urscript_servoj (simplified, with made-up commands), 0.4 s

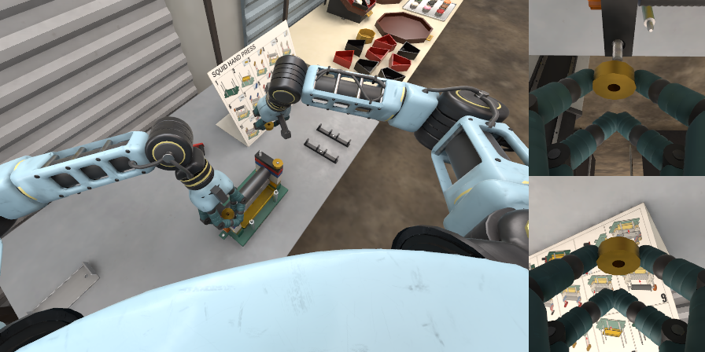R joints 70 40 -79 105 54 -77 -34, 545 -114 213, 43 8 -90, -17 99 0, 22, tips 19 -18 130, 19 20 130, -19 2 128, -19 -8 129. L joints 69 40 -83 127 -86 79 33, 267 30 214, -34 -28 -90, 64 -77 0, 21, tips 18 17 130, 19 -21 131, -19 -5 130, -19 5 130. Torso joints 842. Base. Camera 118 -14 673, 46 -10 -88, -21 -98 0
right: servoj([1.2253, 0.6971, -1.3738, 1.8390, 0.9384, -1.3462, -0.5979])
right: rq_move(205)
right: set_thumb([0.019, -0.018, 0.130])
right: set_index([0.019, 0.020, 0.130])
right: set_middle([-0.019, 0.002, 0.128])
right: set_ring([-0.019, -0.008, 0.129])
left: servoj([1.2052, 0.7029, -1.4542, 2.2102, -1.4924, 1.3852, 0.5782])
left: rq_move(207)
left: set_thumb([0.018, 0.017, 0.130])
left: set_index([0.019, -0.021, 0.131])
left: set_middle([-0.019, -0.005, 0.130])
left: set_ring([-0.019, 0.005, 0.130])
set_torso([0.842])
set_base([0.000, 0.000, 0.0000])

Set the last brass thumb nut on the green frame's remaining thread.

right: servoj([1.2019, 0.6600, -1.3949, 2.0339, 0.8740, -1.4688, -0.4008])
right: rq_move(239)
right: set_thumb([0.019, 0.005, 0.121])
right: set_index([0.018, -0.016, 0.109])
right: set_middle([-0.019, -0.027, 0.107])
right: set_ring([-0.019, 0.023, 0.107])
left: servoj([1.2057, 0.7016, -1.4541, 2.2081, -1.4919, 1.3858, 0.5776])
left: rq_move(241)
left: set_thumb([0.018, -0.006, 0.120])
left: set_index([0.019, 0.018, 0.107])
left: set_middle([-0.019, 0.027, 0.106])
left: set_ring([-0.019, -0.026, 0.106])
set_base([0.000, 0.000, -0.0002])
